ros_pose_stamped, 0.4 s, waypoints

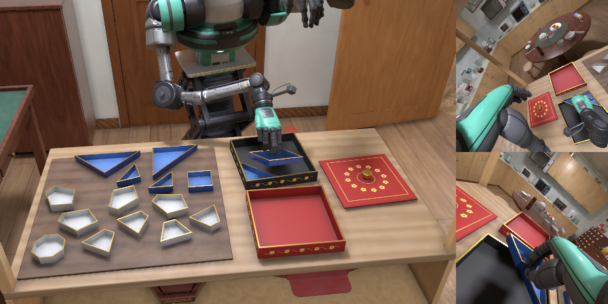R 562 -18 91, 27 -5 -96, 94 -18 28, 0, tips 16 40 124, 23 53 125, 7 53 125, -10 43 56, -22 42 51. L 460 87 474, 0 0 -100, -100 0 0, 96, tips 15 12 123, 21 -106 124, 4 -106 125, -13 -107 122, -28 -104 102. Base. Camera 1646 -592 965, -76 29 -59, 36 93 0
right_pose: {position: {x: 0.5625, y: -0.0183, z: 0.0908}, orientation: {x: 0.764, y: 0.630, z: 0.088, w: 0.109}}
right_gripper: {position: 0.0000}
right_thumb: {thumb_x: 0.0159, thumb_y: 0.0401, thumb_z: 0.1236}
right_index: {index_x: 0.0232, index_y: 0.0531, index_z: 0.1250}
right_middle: {middle_x: 0.0070, middle_y: 0.0530, middle_z: 0.1250}
right_ring: {ring_x: -0.0099, ring_y: 0.0430, ring_z: 0.0560}
right_little: {little_x: -0.0218, little_y: 0.0415, little_z: 0.0513}
left_pose: {position: {x: 0.4597, y: 0.0867, z: 0.4739}, orientation: {x: -0.707, y: 0.707, z: 0.001, w: 0.001}}
left_gripper: {position: 0.0960}
left_thumb: {thumb_x: 0.0151, thumb_y: 0.0120, thumb_z: 0.1231}
left_index: {index_x: 0.0211, index_y: -0.1057, index_z: 0.1242}
left_middle: {middle_x: 0.0040, middle_y: -0.1062, middle_z: 0.1253}
left_ring: {ring_x: -0.0125, ring_y: -0.1069, ring_z: 0.1215}
left_little: {little_x: -0.0281, little_y: -0.1044, little_z: 0.1022}
base: {forward: 0.0000, left: 0.0000, turn_left: 0.000}

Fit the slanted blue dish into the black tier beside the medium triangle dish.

right_pose: {position: {x: 0.5754, y: 0.0165, z: 0.0785}, orientation: {x: 0.756, y: 0.640, z: 0.093, w: 0.104}}
right_thumb: {thumb_x: 0.0192, thumb_y: 0.0573, thumb_z: 0.1166}
right_index: {index_x: 0.0211, index_y: 0.0430, index_z: 0.1209}
right_middle: {middle_x: 0.0053, middle_y: 0.0450, middle_z: 0.1200}
right_ring: {ring_x: -0.0100, ring_y: 0.0424, ring_z: 0.0562}
right_little: {little_x: -0.0212, little_y: 0.0411, little_z: 0.0516}
left_pose: {position: {x: 0.4594, y: 0.0865, z: 0.4741}, orientation: {x: -0.707, y: 0.707, z: 0.001, w: 0.001}}
base: {forward: 0.0002, left: 0.0001, turn_left: 0.000}
